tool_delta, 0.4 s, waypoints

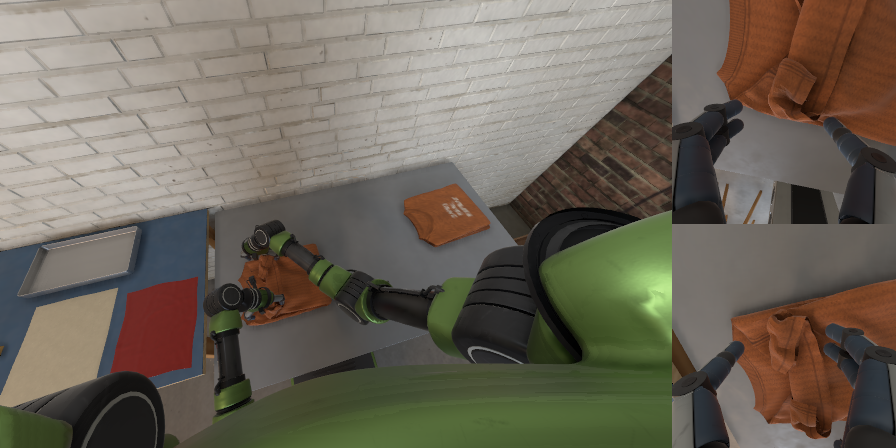R -295 838 366, -8 99 11, 99 6 14, 89, tips 0 -54 146, 12 53 147, -12 52 147. L -246 840 168, -6 100 0, 92 5 40, 90, tips 0 54 146, 12 -53 147, -12 -53 146. Base. Head -15 58. Camera 931, 0 85 53, 100 0 0

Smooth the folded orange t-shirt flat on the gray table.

R501529494530494501500t500500500i500500500m500500500 L499533494529509503499t500500500i500500500m500500501 B500500500
